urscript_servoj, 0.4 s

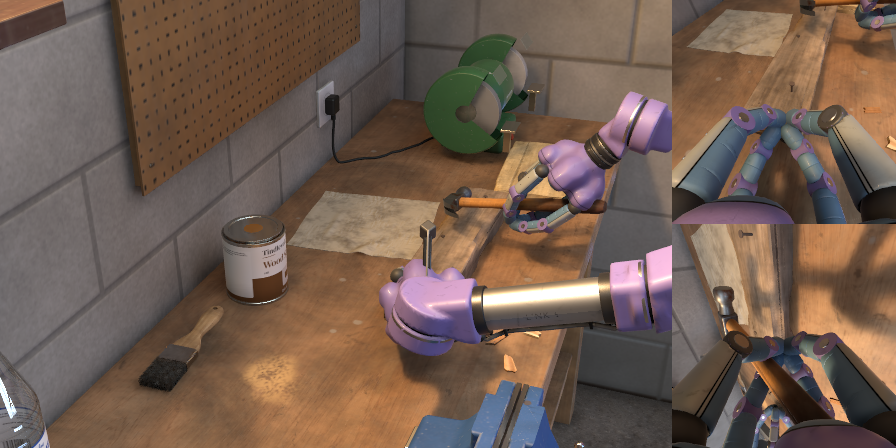R joints -10 43 133 45 -98 -53, 533 -404 89, 64 -23 -73, -17 89 -42, 0, tips 0 -11 176, 9 0 176, 0 9 176, -11 1 176. L joints 65 -16 9 84 -88 61, 714 -192 57, -9 -88 -46, -74 -25 62, 7, tips 0 16 179, 13 3 178, 5 -11 173, -5 2 171. Camera 847 1001 802, 0 -89 -45, -100 1 -2
servoj([-0.1813, 0.7505, 2.3263, 0.7772, -1.7141, -0.9189]) # right
rq_move(254) # right
set_thumb([0.000, -0.011, 0.176]) # right
set_index([0.009, 0.000, 0.176]) # right
set_middle([0.000, 0.009, 0.176]) # right
set_ring([-0.011, 0.001, 0.176]) # right
servoj([1.1361, -0.2819, 0.1530, 1.4626, -1.5274, 1.0705]) # left
rq_move(246) # left
set_thumb([0.000, 0.016, 0.179]) # left
set_index([0.013, 0.003, 0.178]) # left
set_middle([0.005, -0.011, 0.173]) # left
set_ring([-0.005, 0.002, 0.171]) # left

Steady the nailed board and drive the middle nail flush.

servoj([-0.1440, 0.3950, 2.3720, 0.4613, -1.6950, -1.1929]) # right
rq_move(255) # right
set_thumb([0.000, 0.009, 0.162]) # right
set_index([-0.020, 0.000, 0.153]) # right
set_middle([0.000, -0.021, 0.153]) # right
set_ring([0.018, 0.000, 0.154]) # right
servoj([1.1190, -0.2835, 0.1681, 1.4510, -1.5316, 1.0792]) # left
set_thumb([0.000, 0.012, 0.176]) # left
set_index([0.010, 0.002, 0.176]) # left
set_middle([-0.001, -0.015, 0.177]) # left
set_ring([-0.014, -0.001, 0.177]) # left
